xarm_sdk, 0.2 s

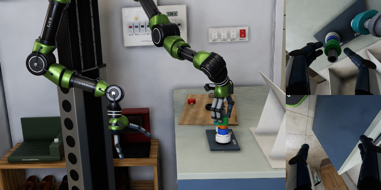R 296 -146 878, 47 29 -83, 42 76 50, 126, tips 0 -75 146, 12 74 147, -12 74 147. L 630 21 1002, 0 0 -100, 16 99 0, 54, tips 0 36 145, 12 -35 146, -12 -35 146. Base. Camera 1230 -1355 1500, -57 78 -26, 82 57 -5
right.set_servo_cartesian([296.1, -145.9, 877.8, 149.1, 13.8, 142.8])
right.set_gripper_position(850)
right.move_thumb(0.0, -74.9, 145.6)
right.move_index(11.5, 73.7, 146.7)
right.move_middle(-11.5, 73.7, 146.7)
left.set_servo_cartesian([630.0, 20.8, 1001.7, 179.9, -0.1, 170.5])
left.set_gripper_position(362)
left.move_thumb(0.0, 36.1, 145.4)
left.move_index(11.5, -34.5, 146.3)
left.move_middle(-11.5, -34.9, 146.3)
base.move(0.0, 0.0, 0.0)

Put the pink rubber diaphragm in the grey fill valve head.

right.set_servo_cartesian([296.0, -146.0, 877.9, 149.1, 13.9, 142.8])
right.move_thumb(0.0, -74.8, 145.6)
right.move_index(11.5, 73.6, 146.8)
right.move_middle(-11.5, 73.6, 146.7)
left.set_servo_cartesian([630.0, 20.6, 1024.4, 179.9, -0.1, 170.5])
left.set_gripper_position(366)
left.move_thumb(0.0, 36.4, 145.4)
left.move_index(11.5, -34.9, 146.3)
left.move_middle(-11.5, -34.7, 146.3)
base.move(0.1, 0.2, 0.0)
